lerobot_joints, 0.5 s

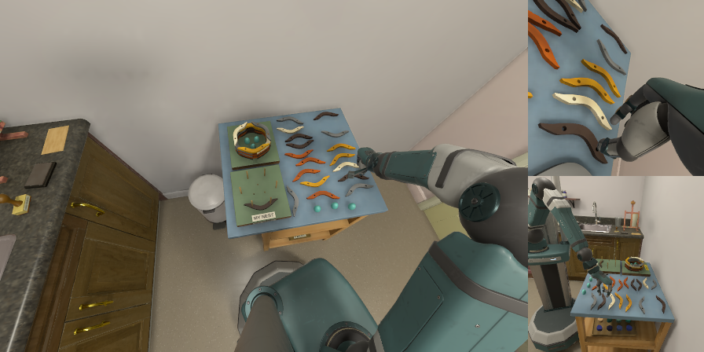R joints -43 35 111 -4 -18, 476 388 66, 16 -11 -98, 54 84 0, 14, tips 15 26 125, 15 68 126, 7 43 74. Torso joints 608. Base. Head 62 63. Camera -30 229 740, 21 40 -89, 88 -47 0
{"j1.pos": -42.6, "j2.pos": 35.1, "j3.pos": 111.2, "j4.pos": -4.5, "j5.pos": -18.3, "grip.pos": 15, "thumb_x.pos": 14.8, "thumb_y.pos": 26.1, "thumb_z.pos": 124.8, "index_x.pos": 15.1, "index_y.pos": 67.6, "index_z.pos": 125.6, "middle_x.pos": 6.7, "middle_y.pos": 43.5, "middle_z.pos": 74.1, "t1.pos": 608.4, "forward.pos": 0.0, "left.pos": 0.0, "turn_left.pos": 0.0, "pan.pos": 62.1, "tilt.pos": 63.0}

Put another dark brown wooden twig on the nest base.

{"j1.pos": -42.5, "j2.pos": 36.4, "j3.pos": 111.0, "j4.pos": -5.8, "j5.pos": -18.8, "grip.pos": 15, "thumb_x.pos": 14.9, "thumb_y.pos": 25.8, "thumb_z.pos": 124.8, "index_x.pos": 15.0, "index_y.pos": 67.4, "index_z.pos": 125.6, "middle_x.pos": 6.6, "middle_y.pos": 43.6, "middle_z.pos": 73.9, "t1.pos": 608.3, "forward.pos": 0.0, "left.pos": 0.0, "turn_left.pos": 0.0, "pan.pos": 62.0, "tilt.pos": 63.0}
